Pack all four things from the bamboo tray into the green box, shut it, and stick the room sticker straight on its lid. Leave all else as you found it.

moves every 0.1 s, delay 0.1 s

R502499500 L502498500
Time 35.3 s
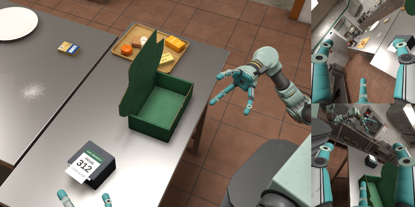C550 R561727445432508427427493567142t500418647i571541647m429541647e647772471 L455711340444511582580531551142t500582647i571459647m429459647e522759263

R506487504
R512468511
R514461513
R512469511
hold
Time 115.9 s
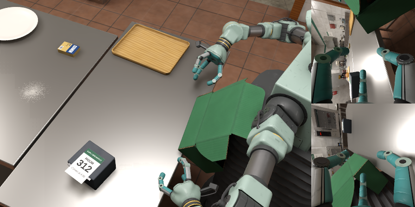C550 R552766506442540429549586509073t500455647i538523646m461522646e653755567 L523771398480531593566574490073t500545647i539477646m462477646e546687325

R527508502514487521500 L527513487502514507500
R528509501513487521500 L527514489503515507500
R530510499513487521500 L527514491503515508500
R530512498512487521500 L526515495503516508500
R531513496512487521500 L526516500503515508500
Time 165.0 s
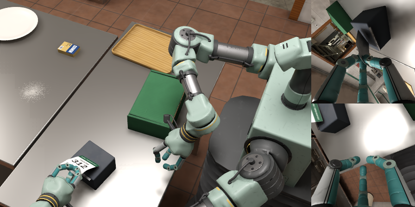C550 R511759403456590494589544504018t500483646i515509646m485509646e527696475 L439752389522543588473589463000t500507646i505496646m494497646e495739323

hold
L500497496
hold
hold
hold
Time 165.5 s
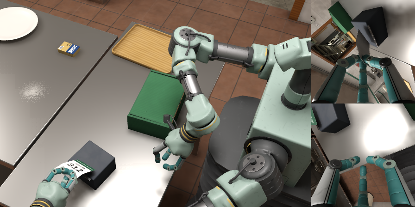C550 R510759403456590494589544504018t500483646i515509646m485509646e527696475 L437750385522543588473589463000t500507646i505496646m494497646e494736323

hold
B498497503
B494492509
B490485517
B486478525
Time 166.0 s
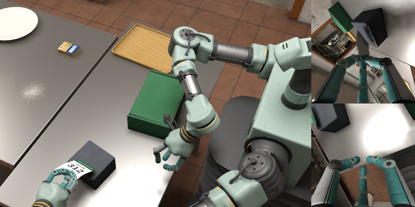C550 R511759403456590494590544505018t500483646i515509646m485509646e528696475 L438750384522543588474589463000t500507646i505496646m494497646e496736323

B481472532
B477466539
B474460545
B471454551
B468450556
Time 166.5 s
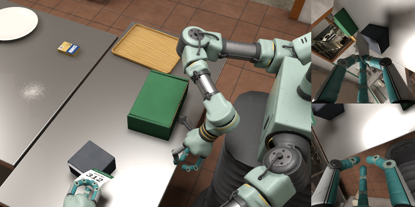C550 R528759402457590489588544515018t500483646i515509646m485509646e535696476 L457750375511543590478589460000t500507646i505496646m494497646e521736320

B466446561
L503498502 B464441565
B462438569
B460435572
B459434574
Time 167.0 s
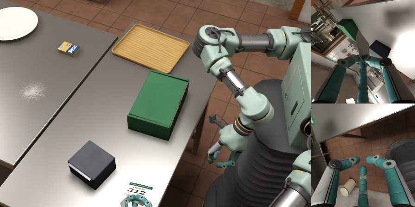C550 R557759405460590480583544534018t500483646i515509646m485509646e549696479 L494750364492543590487589457000t500507646i505496646m494497646e567736324

B459432575
B459432575
B459432575
B459433574
B460434573
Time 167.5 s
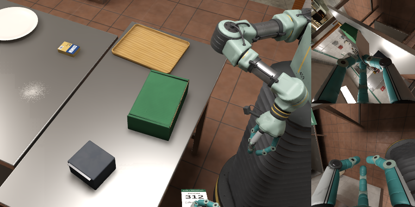C550 R590759417467590471572544554018t500483646i515509646m485509646e564696487 L540750361469543585498589455000t500507646i505496646m494497646e621736342

B461436570
B463440567
B465444563
B467448559
B470452553
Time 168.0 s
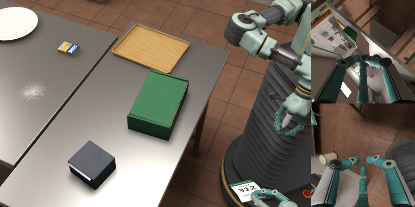C550 R620759438475589463556545570018t500483646i515509646m485509646e577696498 L585750370448543574510589456000t500507646i505496646m494497646e672736375

R500499501 B473457548
B476463541
B480469535
B484476528
B488482521
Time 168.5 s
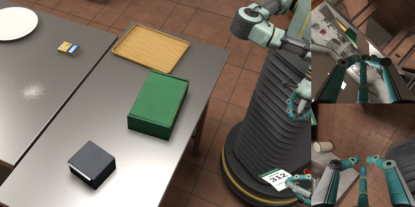C550 R633759452481589460545545577018t500483646i515509646m485509646e582696505 L608750380439543567516589457000t500507646i505496646m494497646e690736393

B492489513
hold
hold
hold
hold
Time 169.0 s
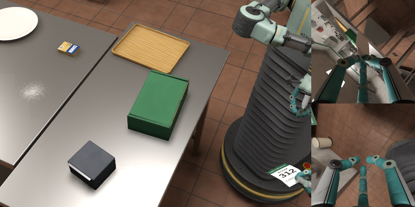C550 R636759456482590459542544579018t500483646i515509646m485509646e583696507 L615750383436543564518589458000t500507646i505496646m494497646e696736400

hold
hold
B499496501
B496484503
B493468506
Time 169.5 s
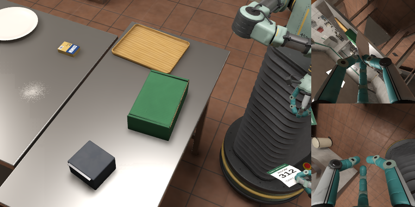C550 R636759456482590459542544579018t500483646i515509646m485509646e583696507 L615750384436543564518589458000t500507646i505496646m494497646e697736400

B491455507
B490452508
B491459506
B494474504
hold
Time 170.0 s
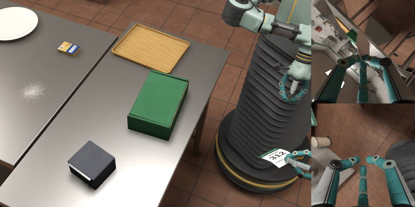C550 R629758477484589458541545580018t500483646i515509646m485509646e575696525 L609749404435544562519589458000t500507646i505496646m494497646e691736421

hold
hold
hold
hold
hold
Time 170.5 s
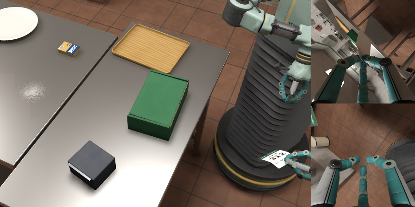C550 R631760473483590459540544580018t500483646i515509646m485509646e576696524 L611751400434542563519589459000t500507646i505496646m494497646e692736421

hold
hold
hold
hold
hold
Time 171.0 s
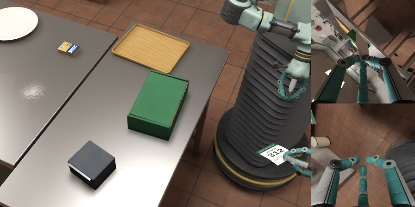C550 R630759475483590459540544580018t500483646i515509646m485509646e575696525 L610750402434543562519589459000t500507646i505496646m494497646e691736421

hold
hold
hold
R488500508 L492498508
R475502515 L481497514
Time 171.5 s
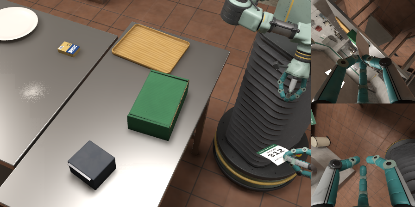C550 R630759475483590459540544580018t500483646i515509646m485509646e575696525 L610750402435543562519589459000t500507646i505496646m494497646e691736421

R452504527499502499500 L466494524
R435505536498504498500 L454491531
R423505541497507497500 L446489537
R418505543496510496500 L442487540
R416504542495512495500 L441486542
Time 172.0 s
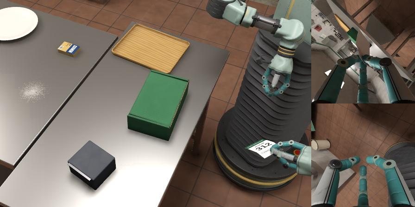C550 R613761484483589458543545578018t500483646i515509646m485509646e561698539 L598749410435543563519589459000t500507646i505496646m494497646e685738422

R415503540494514495500 L441485543
R414502539494515494500 L442485544
R414500537494515494500 L442486546e452505515
R412498535494515494500 L443488547e451505517
R411497533494515494500 L443489548
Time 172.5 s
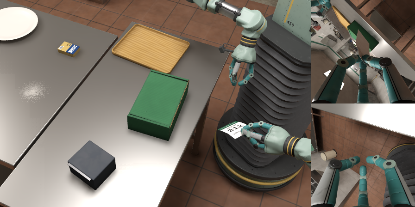C550 R581762498482587454559546566018t500483646i515509646m485509646e542705574 L576744425435543562519589459000t500507646i505496646m494497646e670741426

R410495530493515493500 L443490548500498500500
R410494527493515493500 L444491549499496499500
R409492524493514493500e503509560 L444491550497491497500
R408490521493514493500e504505546 L445491551494485494500
R408487516493514493500 L445492551493480492500
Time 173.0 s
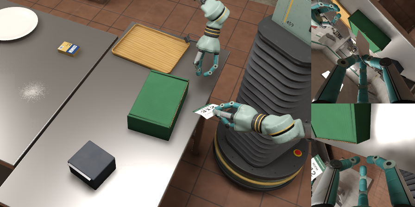C550 R544761509481585451575544548018t500483646i515509646m485509646e540711609 L552741445433545559522588458000t500507646i505496646m494497646e651742435

R408485511493515493500 L445492551492477492500
R408482504492515493500 L445492551492475492500e454492532
R409479496492515493500 L446492551491474493500
R413476485492514493500 L446493552491473493500
R419473473493514493500 L446494552491472494500
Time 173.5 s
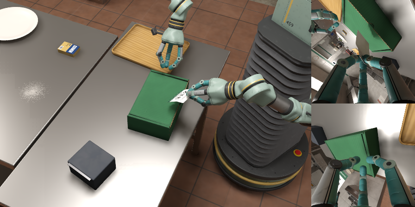C550 R512756512480583447586540531018t500483646i515509646m485509646e540711612 L532739461426557535542581458000t500507646i505496646m494497646e638740443

R431472457493514493500 L448496550492473494500
R446471443493514493500 L451496547493474495500
R467477439494512494500 L458497541493477496500e458465548
R485485443495510495500 L467498534494481497500e466464541
R498492459 L479499522495487499500e478472527
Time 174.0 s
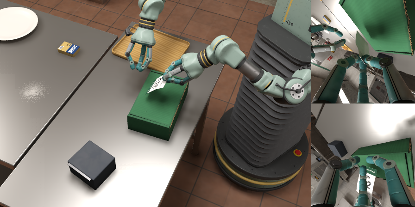C550 R484746495479580443594532511018t500483646i515509646m485509646e540707582 L511739480424566501562572469000t500507646i505496646m494497646e616728464

Le488484516
hold
L500498501500499500500
L501498500
hold
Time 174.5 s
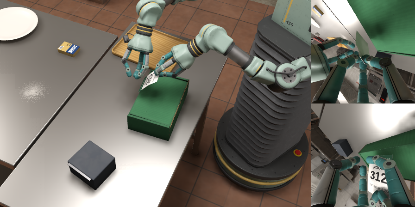C550 R484745487478579442595531506018t500483646i515509646m485509646e541707576 L506739484425566492565571472000t500507646i505496646m494497646e613724467

hold
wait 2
R503498500 L503498499
R504498499 L504498498
L504498497
hold
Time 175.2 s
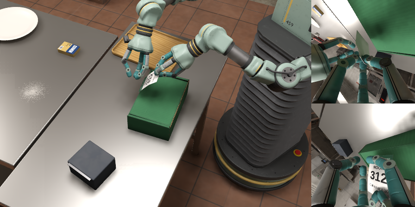C550 R484745487478579442595531506018t500483646i515509646m485509646e541707576 L506739484425566492565571472000t500507646i505496646m494497646e614724467

L503499498
hold
hold
hold
R507502498 L505504499498502499500
R511506496 L507511498496503498500
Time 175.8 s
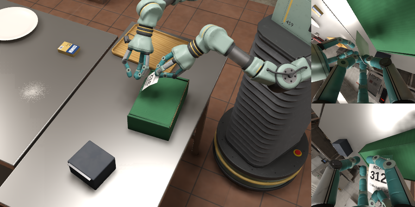C550 R484745487478579442595531506018t500483646i515509646m485509646e541707576 L507739483425566492565571472000t500507646i505496646m494497646e614724466

R516511494500499500500 L511521497493505497500
R520515492 L514528496492505497500
R521517492500498500500 L517530495493504496500
R522519492 L518530494496502496500e510515489
R520519493 L517526495498501496500e508511491
